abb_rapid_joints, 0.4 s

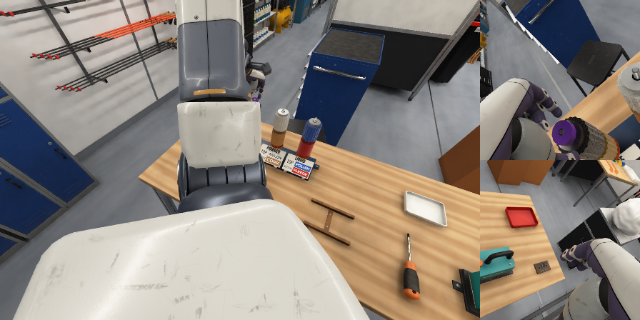R joints 99 32 -66 91 -113 98 -127, 610 -135 455, 0 0 -100, 100 0 0, 96, tips 15 -12 123, 21 106 124, 4 106 125, -13 107 122, -28 104 102. L joints -6 138 -74 102 -107 -18 -105, 252 716 236, 0 -1 -100, -74 -67 0, 31, tips 15 -15 124, 15 -79 125, 7 -43 74, -10 -40 66, -22 -40 59. Torso joints 820. Base. Head 79 49. Camera 65 75 648, 13 64 -76, 98 -20 0
T_ROB_R: MoveAbsJ [99.2,32.3,-66.3,91.5,-113.3,98.0,-127.3], vmax, fine, tool0;
T_ROB_R: g_MoveTo 96.0;
T_ROB_R: Set_thumb [14.9,-12.0,123.1];
T_ROB_R: Set_index [21.1,105.6,124.2];
T_ROB_R: Set_middle [3.9,106.3,125.3];
T_ROB_R: Set_ring [-12.5,106.7,121.6];
T_ROB_R: Set_little [-28.1,104.4,102.2];
T_ROB_L: MoveAbsJ [-6.3,138.1,-73.7,102.5,-107.0,-17.7,-104.6], vmax, fine, tool0;
T_ROB_L: g_MoveTo 31.1;
T_ROB_L: Set_thumb [15.1,-14.8,124.4];
T_ROB_L: Set_index [14.7,-78.6,125.0];
T_ROB_L: Set_middle [6.6,-43.2,73.8];
T_ROB_L: Set_ring [-9.6,-40.0,65.5];
T_ROB_L: Set_little [-21.6,-39.7,59.1];
Set_torso [820.5];
Set_base [0.0,0.0,0.0];
Set_head [78.7,49.4];

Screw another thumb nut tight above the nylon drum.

T_ROB_R: MoveAbsJ [99.3,32.3,-66.2,91.7,-113.2,98.1,-127.1], vmax, fine, tool0;
T_ROB_L: MoveAbsJ [11.0,135.0,-71.1,106.3,-103.6,8.8,-105.0], vmax, fine, tool0;
T_ROB_L: Set_thumb [14.9,-15.0,124.4];
T_ROB_L: Set_index [14.6,-78.5,125.0];
T_ROB_L: Set_middle [6.6,-43.2,73.9];
T_ROB_L: Set_ring [-9.6,-40.2,65.7];
T_ROB_L: Set_little [-21.6,-38.8,59.7];
Set_head [78.6,49.4];
